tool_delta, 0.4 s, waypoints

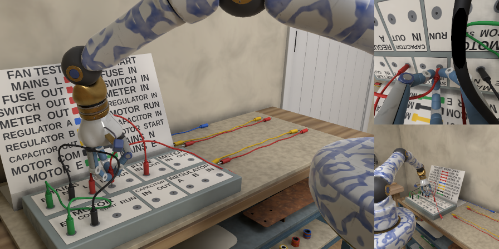R -168 371 729, 11 97 21, -99 12 -7, 8, tips 0 -12 145, 12 6 147, -10 5 145. Base. Camera 461, 0 34 94, 100 0 0

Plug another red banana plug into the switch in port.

R501501509500500500492t500510495i483490489m515492491 B500500500
